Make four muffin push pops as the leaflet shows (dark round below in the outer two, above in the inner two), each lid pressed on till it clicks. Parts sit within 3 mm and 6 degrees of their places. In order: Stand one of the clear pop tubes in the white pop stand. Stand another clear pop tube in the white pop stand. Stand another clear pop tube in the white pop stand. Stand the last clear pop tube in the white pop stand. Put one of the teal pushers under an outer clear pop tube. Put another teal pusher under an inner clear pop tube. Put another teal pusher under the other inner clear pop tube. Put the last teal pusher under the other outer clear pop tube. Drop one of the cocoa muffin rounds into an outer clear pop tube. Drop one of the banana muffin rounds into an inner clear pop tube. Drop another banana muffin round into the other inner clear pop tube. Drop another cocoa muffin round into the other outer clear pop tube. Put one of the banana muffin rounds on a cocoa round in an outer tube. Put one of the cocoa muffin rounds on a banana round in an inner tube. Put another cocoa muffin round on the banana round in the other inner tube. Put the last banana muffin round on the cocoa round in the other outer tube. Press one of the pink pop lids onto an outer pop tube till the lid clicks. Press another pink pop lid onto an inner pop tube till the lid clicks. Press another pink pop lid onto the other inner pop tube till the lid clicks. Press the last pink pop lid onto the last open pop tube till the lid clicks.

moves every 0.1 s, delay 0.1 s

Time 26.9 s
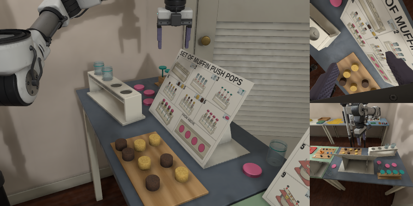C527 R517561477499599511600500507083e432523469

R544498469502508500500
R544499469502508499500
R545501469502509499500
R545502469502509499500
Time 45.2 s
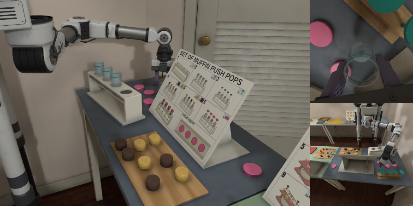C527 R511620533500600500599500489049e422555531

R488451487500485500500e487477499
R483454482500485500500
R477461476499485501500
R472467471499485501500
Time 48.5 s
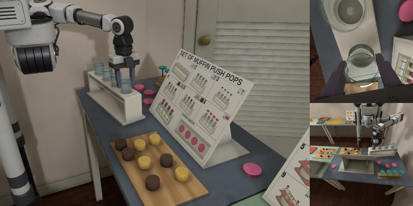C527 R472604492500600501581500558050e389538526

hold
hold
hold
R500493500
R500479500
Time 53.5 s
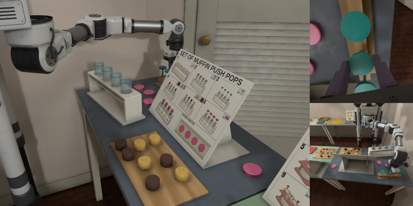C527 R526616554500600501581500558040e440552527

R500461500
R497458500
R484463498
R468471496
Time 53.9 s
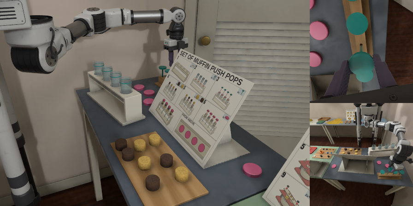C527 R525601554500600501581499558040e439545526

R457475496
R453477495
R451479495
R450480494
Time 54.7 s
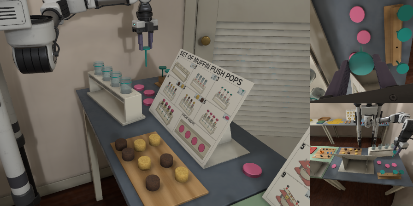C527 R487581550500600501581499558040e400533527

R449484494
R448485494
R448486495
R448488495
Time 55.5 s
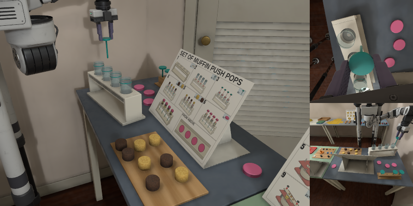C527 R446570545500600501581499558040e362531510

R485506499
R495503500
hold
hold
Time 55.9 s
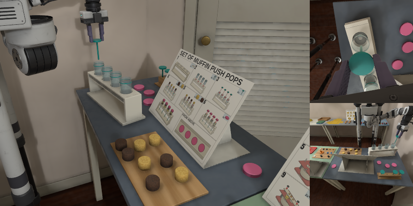C527 R435572544500600500581500558040e355533506

R499511499
R498523498
R499535499
R500540500
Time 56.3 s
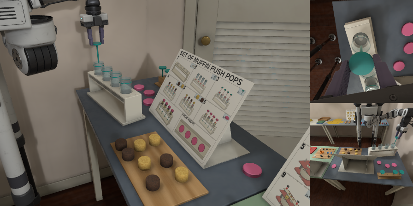C527 R435577543500600500581500558040e354536506

R500535500
R500526500
R500520500
R500516500500500500524
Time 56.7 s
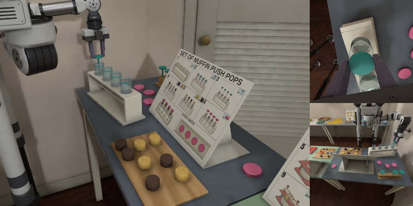C527 R435591543500600500581500558040e353543507

R500510500
hold
hold
hold
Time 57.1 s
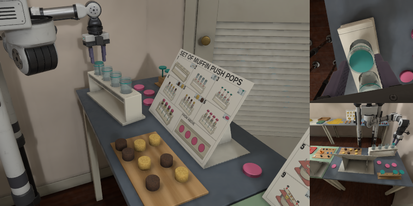C527 R435596543500600500581500558053e353545507

hold
hold
hold
R508492502
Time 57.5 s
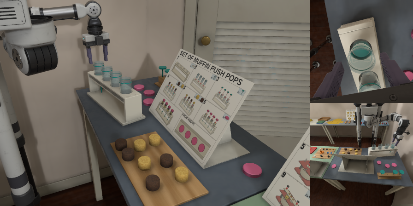C527 R435596543500600500581500558064e353545507

R519485505
R533488509
R544495512
R549502514
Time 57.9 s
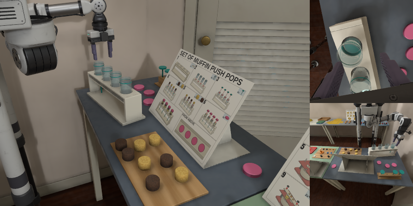C527 R443592545500600500581500558064e359542512

R550505515
R550508514
R549509514
R549511514
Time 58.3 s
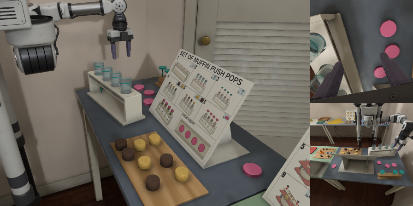C527 R464593552500600500581500558064e379542523

R549512514
R549513514
R548514514
R548515514
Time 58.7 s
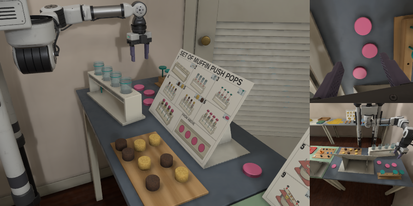C527 R485598558500600500581501558064e400544529

R548515514
R548516514
R546518513
R538517511
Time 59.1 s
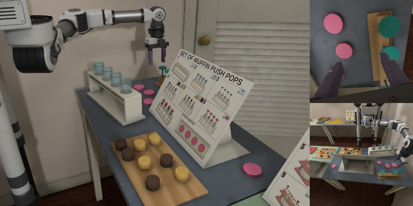C527 R506605564500600500581501558064e422548530

R527515509
R514509505
hold
R500500501
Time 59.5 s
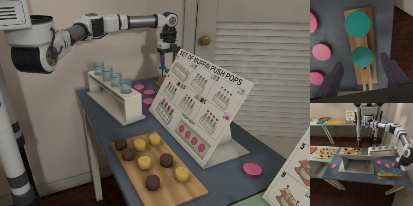C527 R518610567500600500581500558064e437552527

hold
R500501500
R500506500
R500511501
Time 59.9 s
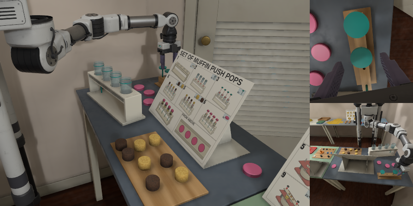C527 R518611567500600500581500558064e437552528

R500514501
R500512500
R500507500
hold
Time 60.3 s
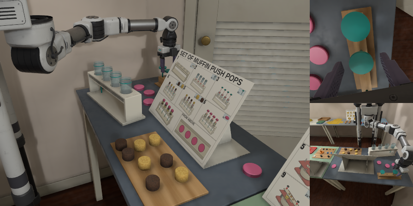C527 R518616567500600500582500558064e437554528

hold
R500500500500500500493
hold
hold
hold
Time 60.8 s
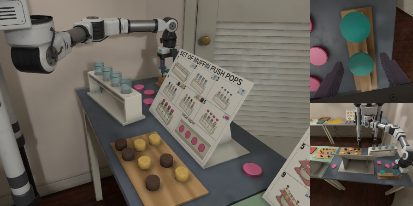C527 R518616567500600500581500558059e437555528

R500500500500500500493
hold
R500500500500500500493
hold
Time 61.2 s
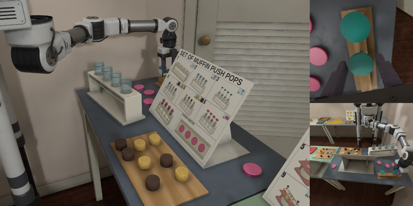C527 R518616567500600500581500558044e437555528

R500500500500500500493
hold
R500497500
R500485500
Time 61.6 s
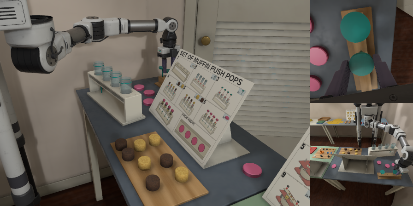C527 R518616567500600500581500558040e437555528

R500471500500500500493
R499461499500500500504
R496458497
R484462491
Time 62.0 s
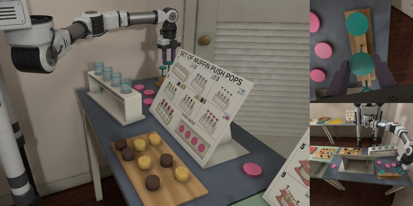C527 R518603567500600501581500558040e437549527

R471468483
R461473479
R458475476
R457477475
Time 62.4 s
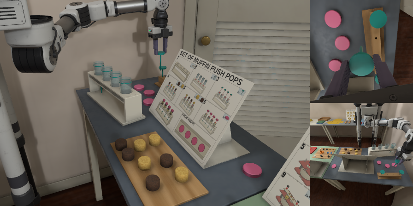C527 R505590560500600501581499558040e423541529

R456478474
R455479474
R454481474e453493492
R454482473
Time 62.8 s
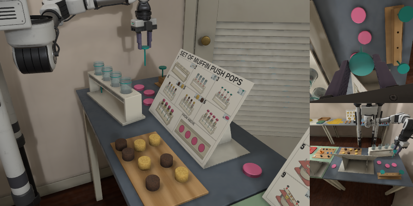C527 R486580549500600501581499558040e402535528

R454483473
R454484473
R454485473
R453487473
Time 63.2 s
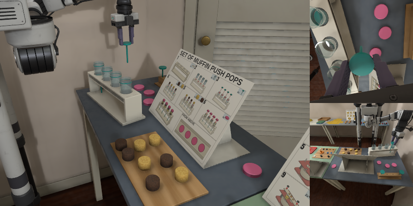C527 R467573537500600501581499558040e382532522

R454491474
R463500479
R474507485e474500483
R487507492e486496489
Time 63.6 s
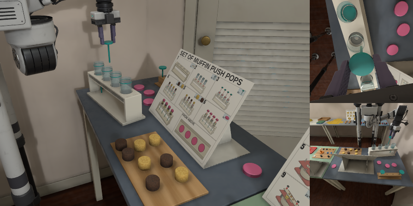C527 R450571527500600501581499558040e364533513

hold
hold
hold
R499511501
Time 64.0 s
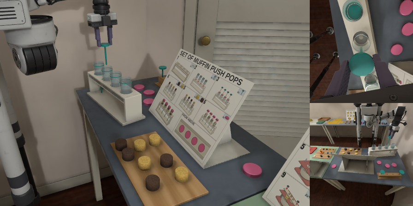C527 R448572526500600500581500558040e361532510

R499524501
R500535501
R500540501
R500535500
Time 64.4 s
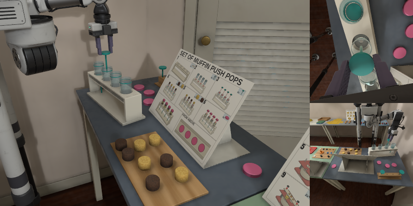C527 R448583526500600500581500558040e360536511

R500526500
R500520500
R500516500500500500524
R500509500
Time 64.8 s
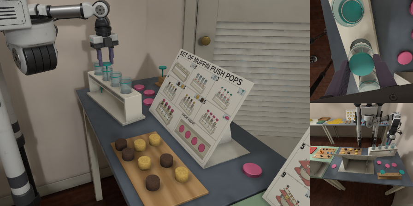C527 R447595526500600500581500558040e359542512

hold
hold
hold
hold
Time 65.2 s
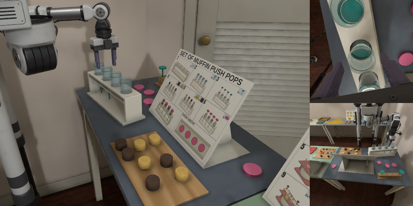C527 R448596526500600500581500558064e359544512

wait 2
R506492505
R514486512
R525489521
R534495528
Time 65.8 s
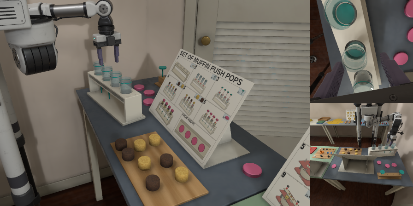C527 R452592530500600500581500558064e362542514

R538501531
R539505532
R539508532
R539509532
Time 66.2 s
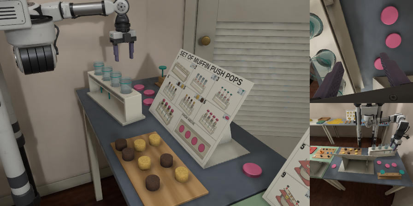C527 R468593543499600500581501558064e378541523

R538511532
R538512532
R538513531
R538514531
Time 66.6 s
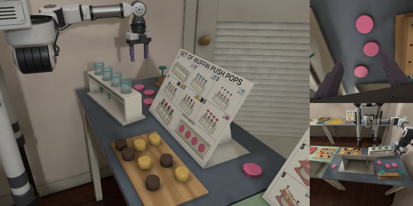C527 R482597555499600499581501558064e396544529

R538515532
R538516531
R537517531
R535517530
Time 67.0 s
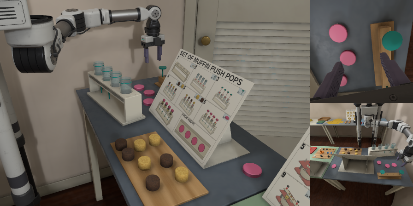C527 R498603568499600499581501558064e417548530

R529517525
R522515519
R511509511
hold
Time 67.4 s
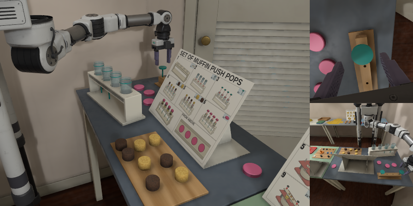C527 R511610579499600499582501558064e437552528

R500501501
hold
R500501500
R498505501
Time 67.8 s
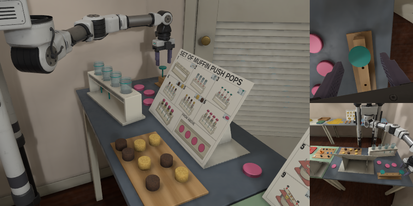C527 R512610580500600500582500558064e439553527

R496510501
R497514501
R499513501
hold
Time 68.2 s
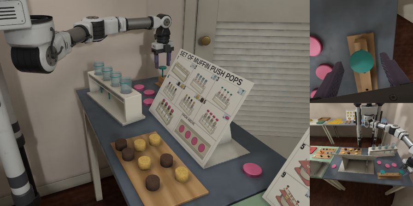C527 R511615580500600500581500558064e437555528

R500502500
R500500500500500500493
hold
hold
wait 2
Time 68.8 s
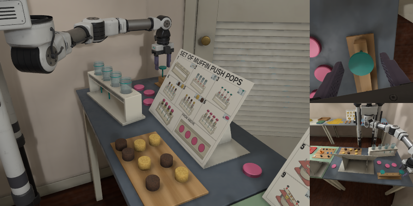C527 R511616580500600500582500558064e438555528

R500500500500500500493
hold
R500500500500500500493
hold
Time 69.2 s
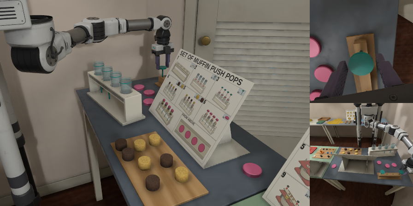C527 R511616580500600500582500558050e438555528

R500500500500500500493
hold
hold
R500498500
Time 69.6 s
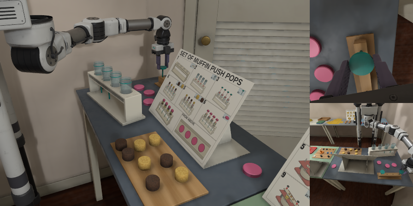C527 R511616580500600500582500558040e438555528

R500487500500500500493
R500473500500500500504
R500462500
R498458497
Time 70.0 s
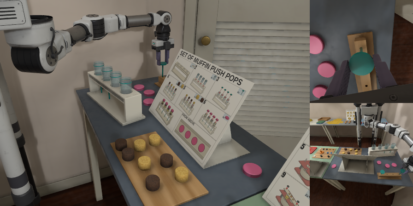C527 R511608580500600500582500558040e438553527

R491463487
R483470476
R476475468
R473477463
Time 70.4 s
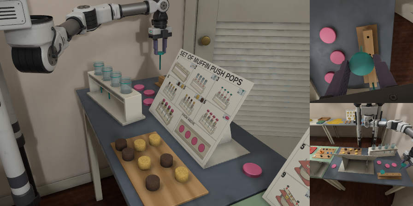C527 R506593573500600501581500558040e430544528

R472479460
R471480460
R471481460
R471481459
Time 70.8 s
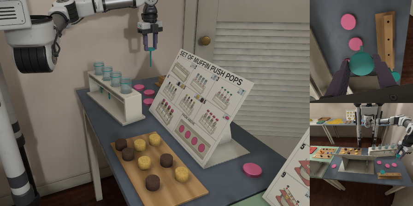C527 R494584557500600501582499558040e411538529

R471483459
R471483459
R470484459
R470485458
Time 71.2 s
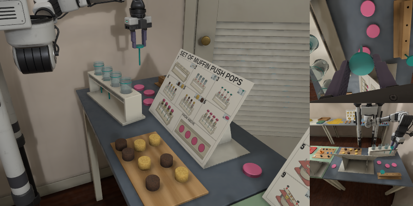C527 R482577539500600501582499558040e395533526

R470487458
R470488458
R470490458
R471494459
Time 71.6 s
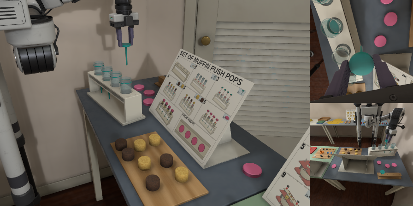C527 R469571521500600501581499558040e382529521

R477501466
R484507477
R492507488
hold
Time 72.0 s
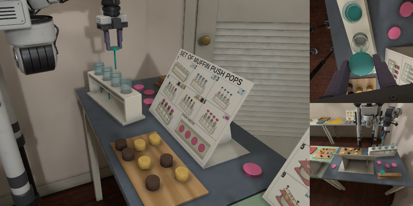C527 R460572509500600500581500558040e372529516

hold
hold
R500511501
R500524501
R500535501
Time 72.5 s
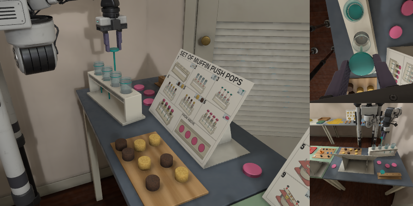C527 R460574508500600500581500558040e371530516

R500540500
R500535500
R500525500
R500519500
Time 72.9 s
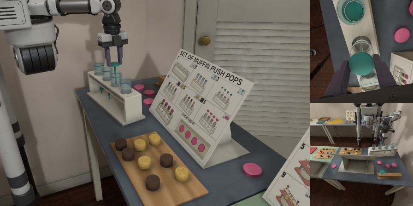C527 R460590509500600500582500558040e370537518

R500516500501500500524
R500509500
R500503500
hold
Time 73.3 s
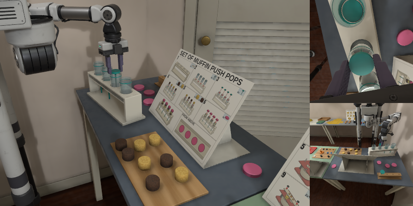C527 R460596509500600501582500558040e370540519

hold
hold
hold
hold
R511491504500499500500
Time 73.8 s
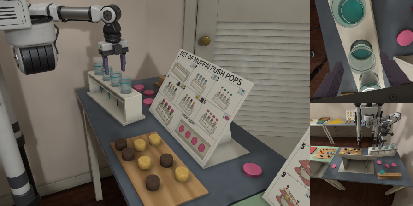C527 R460596509500600501582500558064e370540519

R523484510500498500500
R536485515500497500500
R544490519500497500500
R549494522500497500500
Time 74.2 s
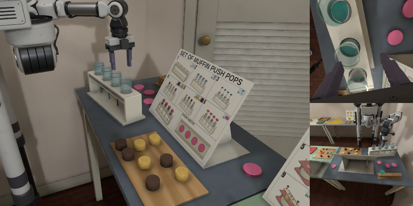C527 R469591513500600501580500560064e379537522

R551497522500497499500
R551500522500496499500
R551502522500496500500
R551503522500497500500
